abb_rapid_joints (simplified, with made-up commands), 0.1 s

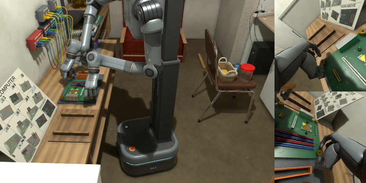R joints 51 53 -96 99 20 -22 54, 510 -81 36, 0 0 -100, 69 73 0, 16, tips 17 24 108, 26 69 109, 6 44 75, -13 40 66. L joints -9 7 -42 101 -36 -103 107, 388 152 48, 0 1 -100, -31 -95 0, 17, tips 17 -23 108, 26 -69 109, 6 -43 75, -13 -40 67. Torso joints 763. Base. Camera 366 1248 872, -18 -78 -60, -97 23 0
T_ROB_R: MoveAbsJ [50.7,52.8,-95.9,98.6,20.1,-21.7,54.3], v10, fine, tool0;
T_ROB_R: g_MoveTo 16.0;
T_ROB_R: Set_thumb [17.2,23.7,107.7];
T_ROB_R: Set_index [26.0,68.7,108.9];
T_ROB_R: Set_middle [5.6,43.5,74.5];
T_ROB_R: Set_ring [-13.1,40.4,66.4];
T_ROB_L: MoveAbsJ [-8.8,6.6,-41.9,100.6,-35.8,-102.9,107.3], v10, fine, tool0;
T_ROB_L: g_MoveTo 16.5;
T_ROB_L: Set_thumb [17.3,-23.3,107.7];
T_ROB_L: Set_index [26.0,-69.3,108.9];
T_ROB_L: Set_middle [5.6,-43.3,74.6];
T_ROB_L: Set_ring [-13.1,-40.4,67.1];
Set_torso [763.0];
Set_base [0.0,0.0,0.0];

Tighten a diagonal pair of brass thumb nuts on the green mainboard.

T_ROB_R: MoveAbsJ [49.7,52.0,-95.5,97.3,19.4,-21.3,54.2], v60, fine, tool0;
T_ROB_R: g_MoveTo 16.1;
T_ROB_R: Set_thumb [17.3,23.4,106.9];
T_ROB_R: Set_index [26.0,68.6,108.9];
T_ROB_R: Set_middle [5.6,43.7,74.0];
T_ROB_R: Set_ring [-13.3,40.6,65.9];
T_ROB_L: MoveAbsJ [-8.9,6.5,-41.8,98.8,-35.6,-101.3,108.3], v80, fine, tool0;
T_ROB_L: g_MoveTo 16.7;
T_ROB_L: Set_thumb [17.1,-22.9,107.7];
T_ROB_L: Set_index [26.2,-68.9,108.6];
T_ROB_L: Set_middle [5.6,-43.5,74.9];
T_ROB_L: Set_ring [-13.1,-40.4,67.2];
